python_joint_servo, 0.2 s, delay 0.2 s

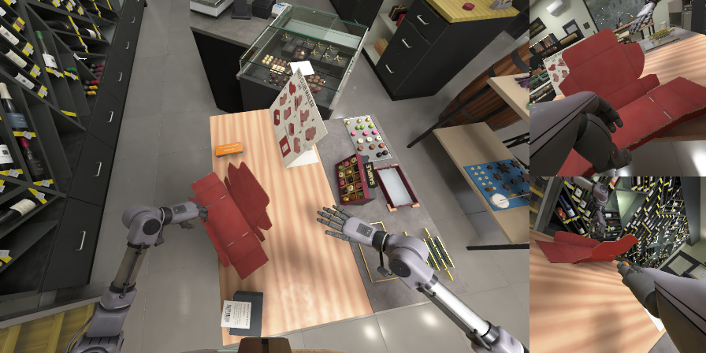R joints -40 59 131 72 -31 -39, 300 -281 1022, 14 20 -97, 55 80 24, 29, tips 55 104 74, 30 143 97, 5 153 102, -20 144 98, -44 122 85. L joints -14 32 121 62 -79 -35, 340 270 995, -15 -10 -98, -57 82 0, 36, tips 15 -21 125, 23 -72 125, 5 -72 125, -13 -72 122, -33 -73 110. Torso joints 639. Base. Head 0 66. Camera 219 0 1729, 41 0 -91, 0 -100 0
right.servo_j([-0.703, 1.037, 2.294, 1.263, -0.539, -0.678])
right.gripper.move(0.029)
right.move_thumb(0.055, 0.104, 0.074)
right.move_index(0.030, 0.143, 0.097)
right.move_middle(0.005, 0.153, 0.102)
right.move_ring(-0.020, 0.144, 0.098)
right.move_little(-0.044, 0.122, 0.085)
left.servo_j([-0.237, 0.559, 2.111, 1.085, -1.377, -0.617])
left.gripper.move(0.036)
left.move_thumb(0.015, -0.021, 0.125)
left.move_index(0.023, -0.072, 0.125)
left.move_middle(0.005, -0.072, 0.125)
left.move_ring(-0.013, -0.072, 0.122)
left.move_little(-0.033, -0.073, 0.110)
torso.move(0.639)
base.move(0.000, 0.000, 0.000)
head.move(0.001, 1.153)

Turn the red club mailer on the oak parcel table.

right.servo_j([-0.705, 1.041, 2.294, 1.264, -0.535, -0.677])
right.move_middle(0.005, 0.152, 0.103)
right.move_little(-0.044, 0.122, 0.086)
left.servo_j([-0.231, 0.525, 2.072, 1.066, -1.379, -0.661])
left.gripper.move(0.034)
left.move_thumb(0.015, -0.024, 0.125)
left.move_index(0.023, -0.071, 0.125)
left.move_middle(0.005, -0.070, 0.125)
left.move_ring(-0.013, -0.069, 0.122)
left.move_little(-0.033, -0.071, 0.110)
head.move(-0.001, 1.153)
